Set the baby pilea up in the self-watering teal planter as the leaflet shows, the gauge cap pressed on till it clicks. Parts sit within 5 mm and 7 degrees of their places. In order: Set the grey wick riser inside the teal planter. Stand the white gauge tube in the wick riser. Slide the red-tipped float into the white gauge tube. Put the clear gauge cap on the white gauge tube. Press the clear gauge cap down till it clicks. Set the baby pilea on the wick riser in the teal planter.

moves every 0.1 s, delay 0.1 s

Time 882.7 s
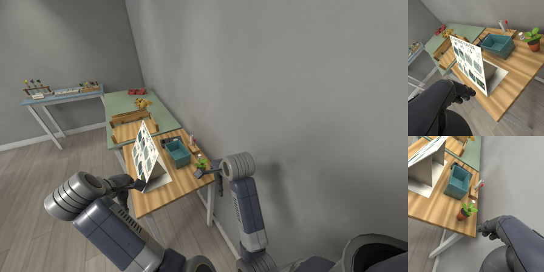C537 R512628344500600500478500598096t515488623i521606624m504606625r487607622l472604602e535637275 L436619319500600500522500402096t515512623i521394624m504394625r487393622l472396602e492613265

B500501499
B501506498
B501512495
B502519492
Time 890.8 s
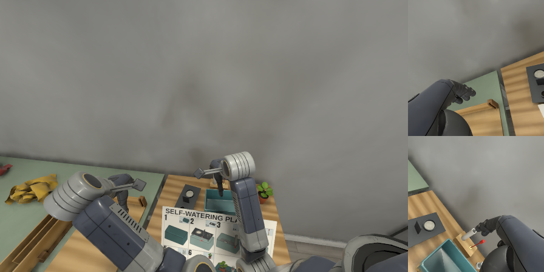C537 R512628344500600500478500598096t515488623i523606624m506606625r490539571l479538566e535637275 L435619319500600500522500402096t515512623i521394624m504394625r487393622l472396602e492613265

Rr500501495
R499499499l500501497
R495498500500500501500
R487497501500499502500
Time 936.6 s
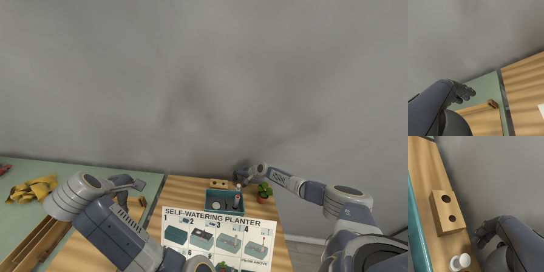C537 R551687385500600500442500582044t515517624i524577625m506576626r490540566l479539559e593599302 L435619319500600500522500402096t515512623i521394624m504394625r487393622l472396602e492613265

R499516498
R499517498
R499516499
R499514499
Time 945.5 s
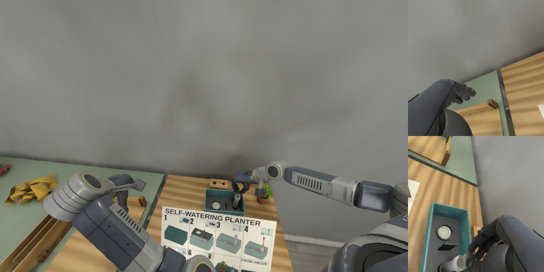C537 R540659353500600500417500556003t516539624i522559626m504555626r490540566l479539559e612578288 L435619319500600500522500402096t515512623i521394624m504394625r487393622l472396602e492613265

Ri499495499
hold
hold
R499503499
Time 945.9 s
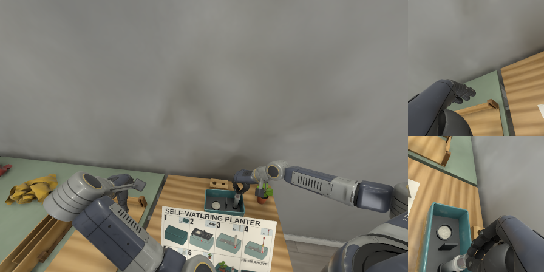C537 R540659353500600500417500556001t516539624i521554625m504555625r490540566l479539559e612578288 L435619319500600500522500402096t515512623i521394624m504394625r487393622l472396602e492613265

R499507499
R499510499
R499512498i501501501
R500513498t500502500m500501501e497504504
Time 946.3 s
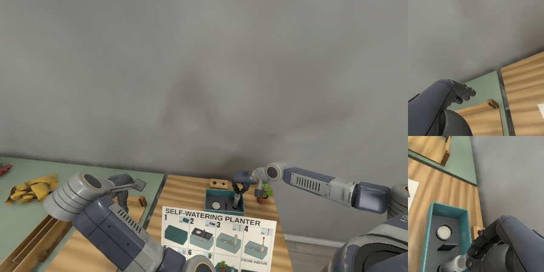C536 R540660354499600501417499556000t516538624i521553625m504554625r490540566l479539559e612580289 L435619320500600500522500402096t515512623i521394624m504394625r487393622l472396602e492613266

Rt499503500i501503502e498503503
Rt499505499i501505502m500503502
Rt499507498i501508502m500504503
Rt499509497i500506501m500505503
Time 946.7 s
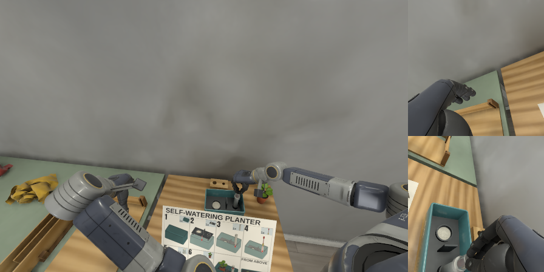C536 R540660355499600501417498556000t516537625i521552625m504553625r490540566l479539559e612579290 L435619320500600500522500402096t515512623i521394624m504394625r487393622l472396602e492613266

R504516497
R505519496t498503499i499503501m500501501
R506523496t498504498i499503501
R507526496t498505498i499504502
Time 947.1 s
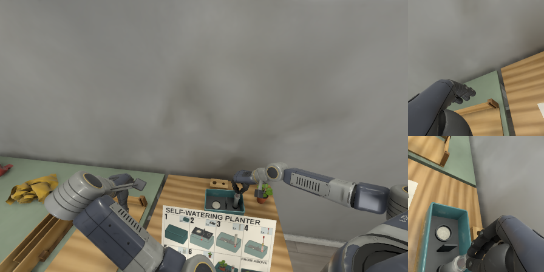C536 R540660355498600502418497557001t515537625i520552624m504553624r490540566l479539559e613580290 L435619320500600500522500402096t515512623i521394624m504394625r487393622l472396602e493613267

R507527496t499507497i500505502m499503502
R507526497t500510496i501506502m499505503
R505519498t500514496i502509503m499507504
R503512499t499505500i501504502m500503502
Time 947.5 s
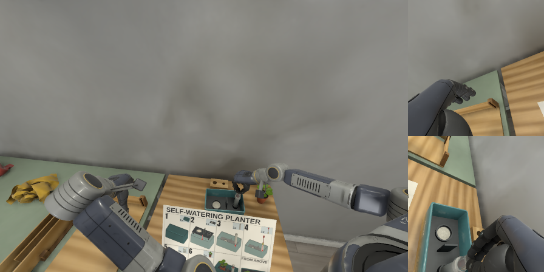C536 R541660355498600502418497557001t514537624i521552624m504553624r490540566l479539559e613581289 L435619320500600500522500402096t515512623i521394624m504394625r487393622l472396602e493613267

R501505499t499507500i502504502m500504502
R499500499i502504502m501503502
R498497498t500504499
R498495497t500501498i500503500
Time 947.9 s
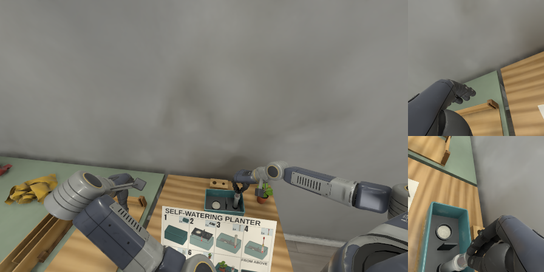C537 R540659353499600500417500556000t513543624i523557627m505556626r490540566l479539559e612578288 L435619320500600500522500402096t515512623i521394624m504394625r487393622l472396602e492613265

Rt500497500i498501500m499499500
Ri498498499m499498499
Rt499497501i499497499
R500499499m500499499
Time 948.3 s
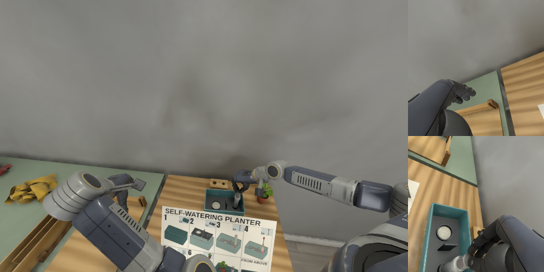C537 R540658353500600500417500556000t513541624i521556626m504555626r490540566l479539559e612578288 L435619319500600500522500402096t515512623i521394624m504394625r487393622l472396602e492613266

hold
hold
hold
hold
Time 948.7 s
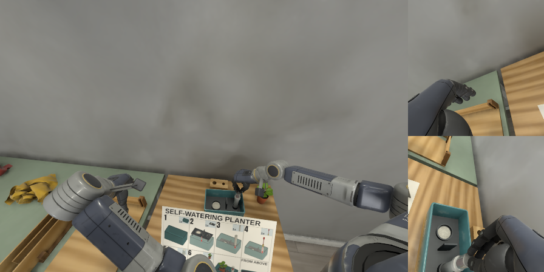C537 R540658353500600500417500556000t513540624i521555625m504555625r490540566l479539559e612578288 L435619319500600500522500402096t515512623i521394624m504394625r487393622l472396602e492613265

Rt502497500i502501500m502501500
Rt502488500i503510500m502511500
Rt502483500i502515500m502517500
Ri501514500
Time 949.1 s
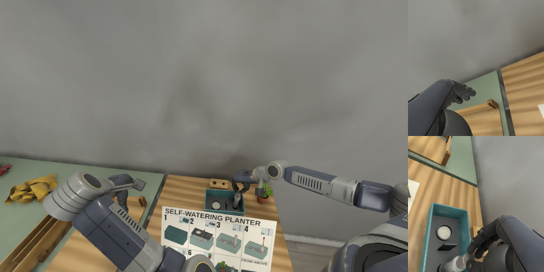C537 R540658353500600500417500556019t515530624i523563625m506565625r490540566l479539559e612578288 L435619319500600500522500402096t515512623i521394624m504394625r487393622l472396602e492613265

hold
hold
hold
hold
R499500499e499496503
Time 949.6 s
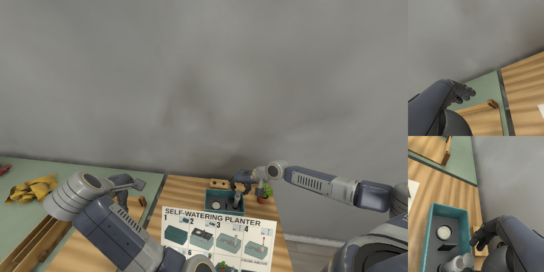C537 R540658353500600500417500556034t515522624i524571625m506572625r490540566l479539559e612578288 L435619319500600500522500402096t515512623i521394624m504394625r487393622l472396602e492613265

R499506499e498501503
R500513499
R500515499
R500514499
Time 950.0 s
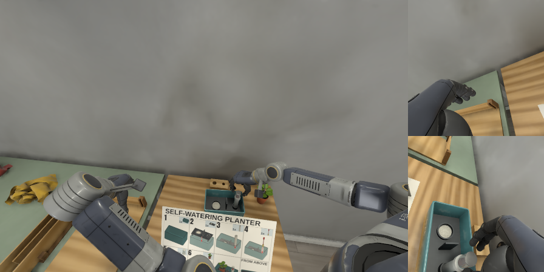C537 R540663353500600500417500556034t515522624i524571625m506572625r490540566l479539559e612581289 L435619319500600500522500402096t515512623i521394624m504394625r487393622l472396602e492613265

R499509499
R499503498
hold
hold
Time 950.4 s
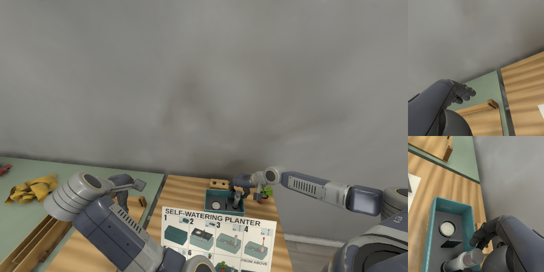C537 R540666353500600500417500556034t515522624i524571625m506572625r490540566l479539559e611583288 L435619319500600500522500402096t515512623i521394624m504394625r487393622l472396602e492613265

Rt500504500i498496500m498496500
Rt501507500i498497500m498497501
Rt501507500i498497500m498497501
Ri499497500m499496500
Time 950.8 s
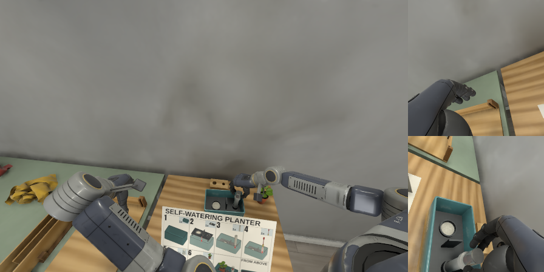C537 R541666353500600500417500556025t516528624i521568625m504569626r490540566l479539559e611583288 L435619319500600500522500402096t515512623i521394624m504394625r487393622l472396602e492613265

Rm500495499
Ri500497500m500495499
Ri500497500
Ri500497500
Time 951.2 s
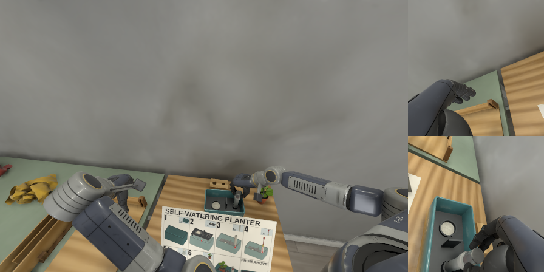C537 R541666353500600500417500556020t516529625i521564626m504563625r490540566l479539559e611583288 L435619319500600500522500402096t515512623i521394624m504394625r487393622l472396602e492613265

Ri500497500m500497500
Rt499502500i500496500
Rt499503499i500495499m500497499
Rt499505499i500495498
Rt500506499i500497499m500499499
Rt500508498m500500499
